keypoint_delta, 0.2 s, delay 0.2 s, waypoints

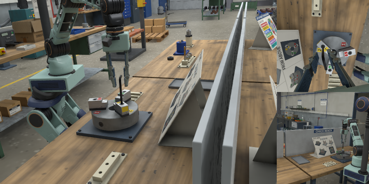R -94 321 984, 0 100 1, -100 0 3, 33. Base. Camera 540, -3 35 94, 100 7 0

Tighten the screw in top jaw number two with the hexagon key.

R500502500467499501533500499 B499500500
